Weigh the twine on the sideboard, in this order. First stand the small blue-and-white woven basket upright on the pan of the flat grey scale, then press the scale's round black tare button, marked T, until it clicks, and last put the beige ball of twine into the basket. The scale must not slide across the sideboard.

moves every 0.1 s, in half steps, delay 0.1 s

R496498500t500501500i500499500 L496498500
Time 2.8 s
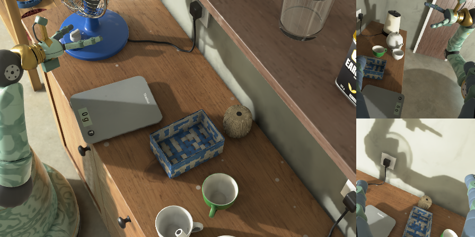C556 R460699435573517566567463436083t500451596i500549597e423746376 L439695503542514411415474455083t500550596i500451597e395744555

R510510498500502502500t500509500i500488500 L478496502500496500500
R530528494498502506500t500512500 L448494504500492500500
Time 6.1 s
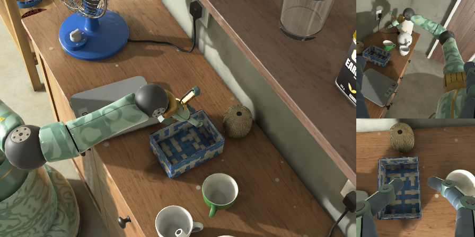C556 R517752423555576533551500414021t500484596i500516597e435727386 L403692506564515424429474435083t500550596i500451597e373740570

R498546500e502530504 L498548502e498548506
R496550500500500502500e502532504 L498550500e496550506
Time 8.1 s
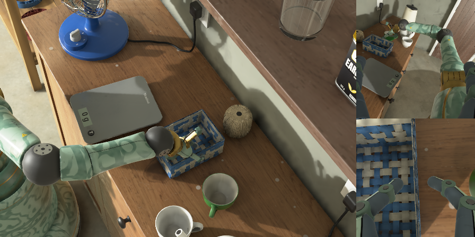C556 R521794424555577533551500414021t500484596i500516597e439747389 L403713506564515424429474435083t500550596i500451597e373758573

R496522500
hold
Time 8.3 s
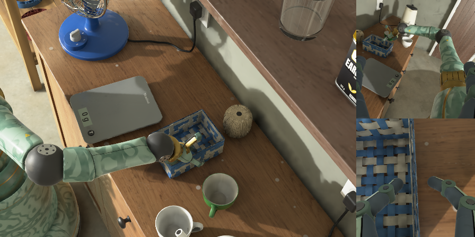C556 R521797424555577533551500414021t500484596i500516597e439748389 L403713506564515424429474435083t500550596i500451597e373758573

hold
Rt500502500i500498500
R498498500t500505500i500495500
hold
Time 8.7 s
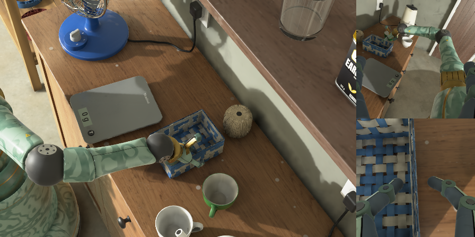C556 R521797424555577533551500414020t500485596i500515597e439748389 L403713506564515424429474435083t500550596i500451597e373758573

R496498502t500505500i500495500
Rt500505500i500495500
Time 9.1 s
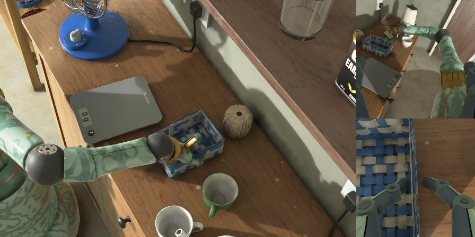C556 R521798424555577533551500414007t500491596i500509597e439748389 L403713506564515424429474435083t500550596i500451597e373758573

Rt500505500i500495500
Rt500505500i500495500
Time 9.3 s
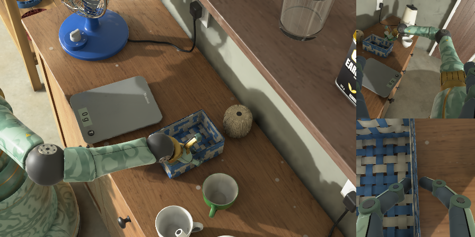C556 R521798424555577533551500414003t500493597i500507597e439748389 L403713506564515424429474435083t500550596i500451597e373758573

Rt500504498i500493497
Rt500512493i500481489
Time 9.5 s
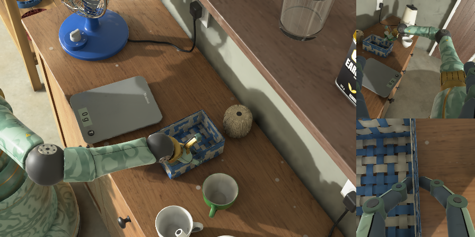C556 R521798424555577533551500414001t500495597i500506598e439748389 L403713506564515424429474435083t500550596i500451597e373758573

R496494500t500518487i500472479
R496470502t500520486i500472477
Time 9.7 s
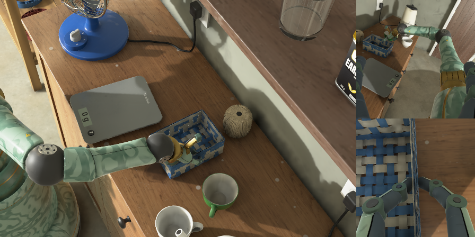C556 R521797424555577533551500414000t500496596i500505597e439748389 L403713506564515424429474435083t500550596i500451597e373758573

R490446506t500520486i500471477
R468436520498502498500
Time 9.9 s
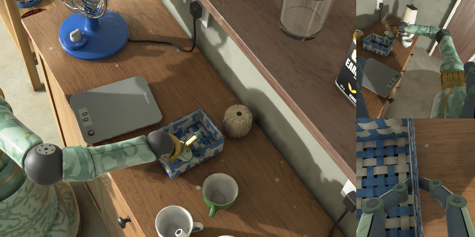C556 R520792425555577533551500414000t500496596i500505596e438746388 L403713506564515424429474435083t500550596i500451597e373758573

R446440536498506498500t500519487
R430460548500508500500
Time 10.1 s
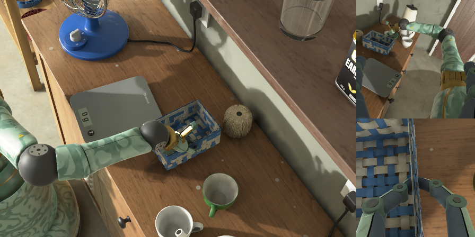C556 R515785429556576531549499413000t500496596i500505596e435744386 L403713506564515424429474435083t500550596i500451597e373758573

R420480554500508500500
R418490556500508500500
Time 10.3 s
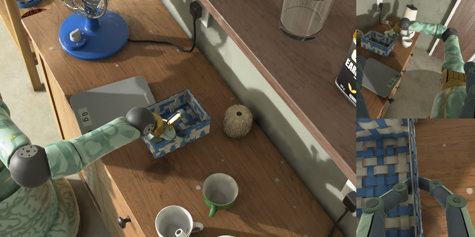C556 R507783435557577529547499412000t500496596i500505596e431741384 L403713506564515424429474435083t500550596i500451597e373758573

R418496558502508500500
R416498558502508500500
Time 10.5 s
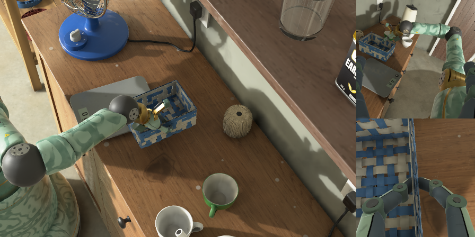C556 R500783440558576528545499411000t500496596i500505596e430740384 L403713506564515424429474435083t500550596i500451597e373758573

R416500556500508500500
R418502556500508500500
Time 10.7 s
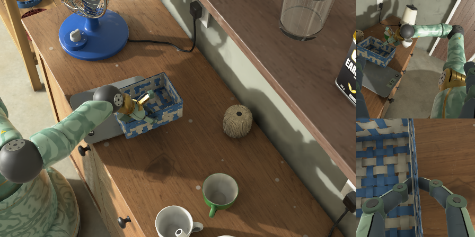C556 R491783446559576527542499409000t500496596i500505596e429736385 L403713506564515424429474435083t500550596i500451597e373759573

R424508552500508500500
R442518540502506502500
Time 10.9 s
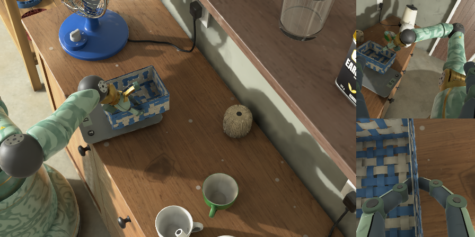C556 R481784453560576524539498408000t500496596i500505596e430733387 L402713506564515424429474435083t500550596i500451597e373759573

R460526526502504502500
R480518512
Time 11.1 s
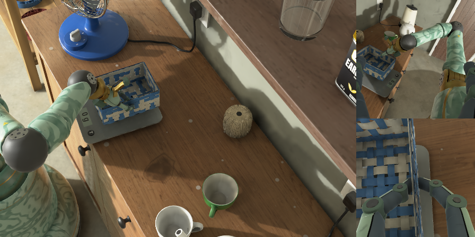C556 R476787457560577524537499407000t500496596i500505596e432733390 L403713506564515424429474435083t500550596i500451597e373759573

R492506504
hold
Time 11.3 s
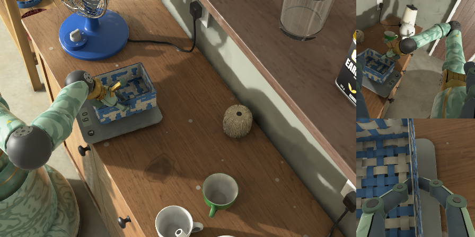C556 R476788457560577523537500407000t500496596i500505596e433733390 L403713506564515424429474435083t500550596i500451597e373759573

R498498498
R500500498
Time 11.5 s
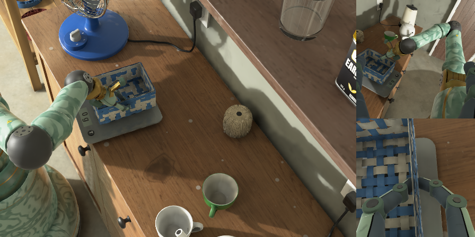C556 R475788457560577524537500407000t500496596i500505596e433733390 L402713506564515424429474435083t500550596i500451597e373758573

R500510498
R500518496
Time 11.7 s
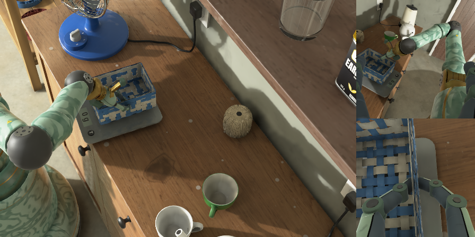C556 R476789457560576523537500407000t500496596i500505596e434733390 L402713506564515424429474435083t500550596i500451597e373758573

R500520496
R500516498
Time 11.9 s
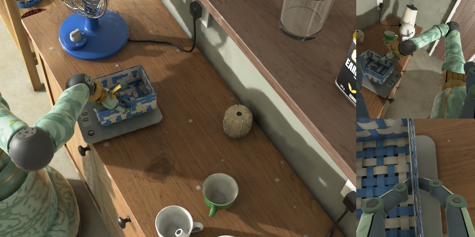C556 R476792457560577523537500407000t500496596i500505596e434735390 L403713506564515424429474435083t500550596i500451597e373759573

R498508498
R498502498
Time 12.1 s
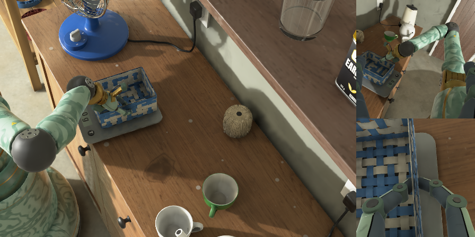C556 R476793457560577524537500407000t500496596i500505596e435735390 L403713506564515424429474435083t500550596i500451597e373759573

hold
hold
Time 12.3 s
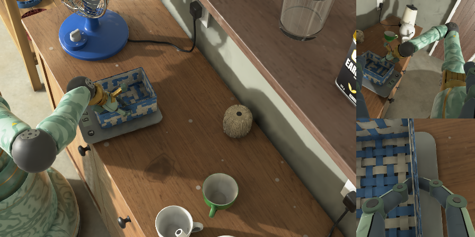C556 R476793457560577524537500407000t500496596i500505596e435736390 L402713506564515424429474435083t500550596i500451597e373758573

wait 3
R500498498
hold
hold
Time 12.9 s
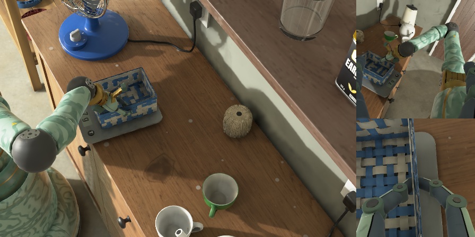C556 R476793457560577523537500407000t500496596i500505596e435736390 L402713506564515424429474435083t500550596i500451597e373759573

hold
Rt500510495i500484491
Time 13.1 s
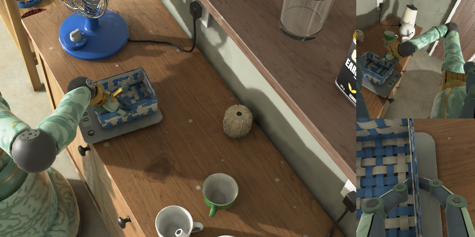C556 R476793457560577524537500407000t500496596i500505596e435736390 L402713506564515424429474435083t500550596i500451597e373759573

R498500500t500501500i500499500
Rt500498500i500502500
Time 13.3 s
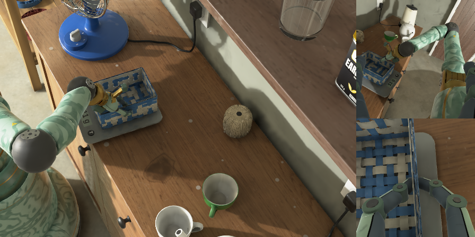C556 R476793457560577524537500407000t500495596i500505597e435736390 L402713506564515424429474435083t500550596i500451597e373759573

R498500498t500496500i500504500
Rt500489499i500510499
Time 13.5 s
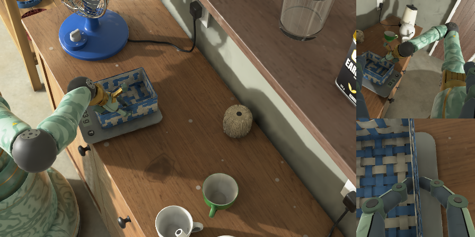C556 R476793457560577524537500407001t500494596i500507597e435736390 L402713506564515424429474435083t500550596i500451597e373759573

Rt500482499i500516499
Rt500486500i500513500
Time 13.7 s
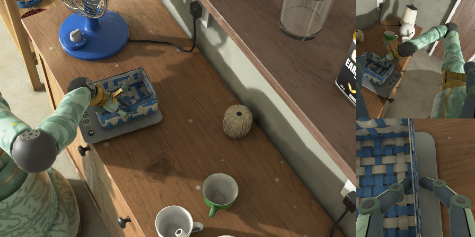C556 R476793457560577524537500407008t500491596i500509597e435736390 L402713506564515424429474435083t500550596i500451597e373759573

Rt500493500
hold
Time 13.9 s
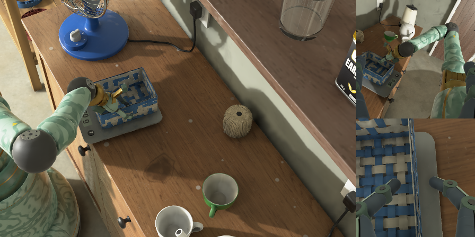C556 R476793457560577524537500407029t500479596i500519596e435736390 L402713506564515424429474435083t500550596i500451597e373759573

R498492500t500504500i500495500
R498468500i500495500
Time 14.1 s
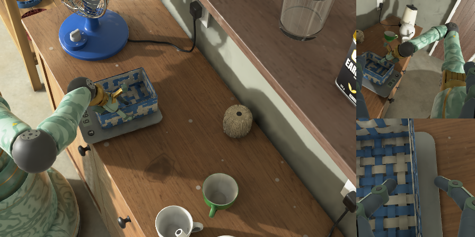C556 R476793457560577524537500407033t500478596i500522597e435736390 L403713506564515424429474435083t500550596i500451597e373759573

R496442498500498500500t500504500i500495500
R494428496500488500500t500504500i500495500
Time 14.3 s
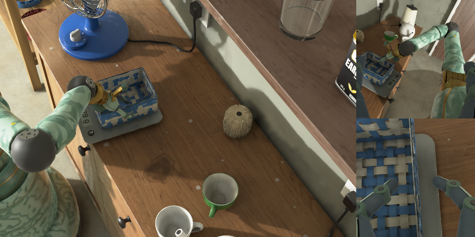C556 R476789457560577524537500407026t500481596i500518597e432733389 L403713506564515424429474435083t500550596i500451597e373758573

R494422494500476500500t500504500i500495500
R486430488502468498500t500504500i500495500
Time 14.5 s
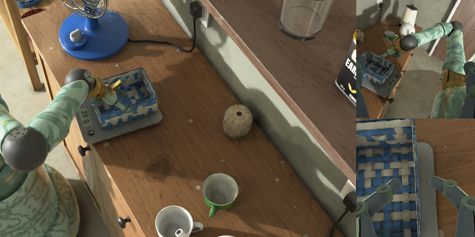C556 R476783456559577526541500409023t500482596i500516597e430732388 L402713506564515424429474435083t500550596i500451597e373758573

R476442480502466498500t500504500i500495500e454516462
R464458472500464500500t500504500i500495500
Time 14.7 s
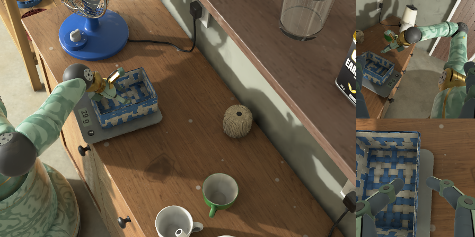C556 R474774455555576535554500416017t500485596i500513597e422733382 L402713506564515424429474435083t500550596i500451597e373759573

R454472466498464500500t500504500i500495500
R448486464500464500500t500504500i500495500
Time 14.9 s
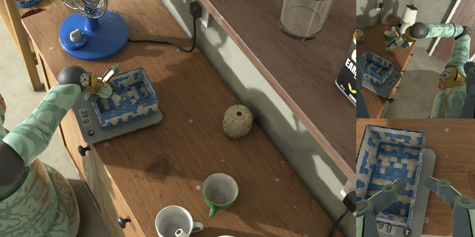C556 R470770452549576542565500424011t500488596i500510597e416736378 L402713506564515424429474435083t500550596i500451597e373759573

R448496462500464500500t500504500i500495500
R448502460500464498500t500504500i500495500
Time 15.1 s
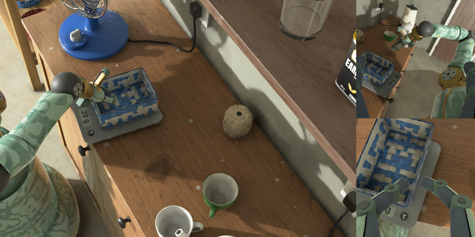C556 R464769448543576548574500433006t500490596i500507597e408738374 L402713506564515424429474435083t500550596i500451597e373759573

R448508462500464498500t500504501i500495500
R452520466500464500500t500504501i500496500
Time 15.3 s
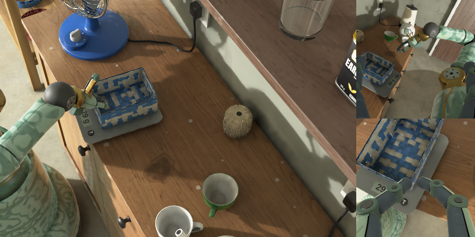C556 R459769444537576554583500444001t500493596i500505597e400740372 L402713506564515424429474435083t500550596i500451597e373759573

R458534470500464500500t500505500
R472546480500464500500t500504498i500494497
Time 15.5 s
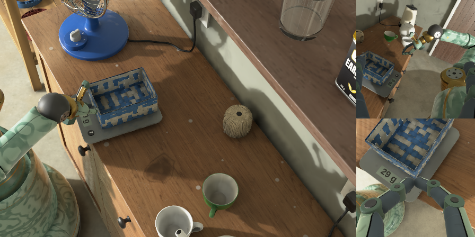C556 R455771441531576557588500453000t500494597i500503597e397742371 L402713506564515424429474435083t500550596i500451597e373759573

R484556490500464500500t500511494i500483490
R494564498500464500500t500505498i500491496
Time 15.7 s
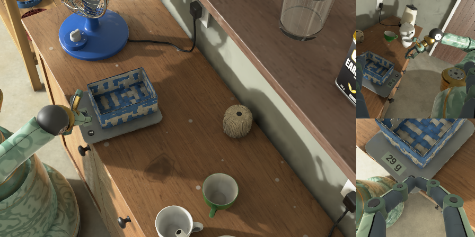C556 R451778439521576562595500468000t500495597i500503597e395746370 L402713506564515424429474435083t500550596i500451597e373759573

R502566502500468498500
R504564504500478498500
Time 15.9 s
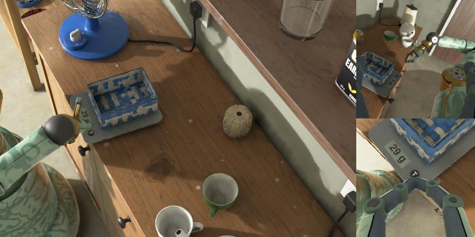C556 R451783438514575564598501478000t500496596i500502597e397748370 L403713506564515424429474435083t500550596i500451597e373759573

R502558504500488500500t500504497i500493496
R500534502
